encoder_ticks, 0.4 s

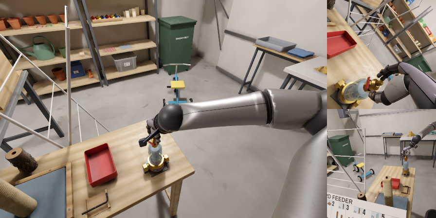R joints 137 47 46 124 77 50 -111, 474 -89 213, -1 0 -100, 98 19 -1, 34, tips 13 16 104, 20 62 105, 5 63 105, -8 34 56. Torso joints 731. Base. Camera 131 -25 652, 73 -21 -66, -28 -96 0
3609,2579,2576,3459,2927,2619,784,34,13,16,104,20,62,105,5,63,105,-8,34,56,731,0,0,2048

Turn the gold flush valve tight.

3546,2640,2555,3424,3013,2459,397,34,13,17,104,20,62,105,5,64,105,-8,33,56,731,0,0,2048
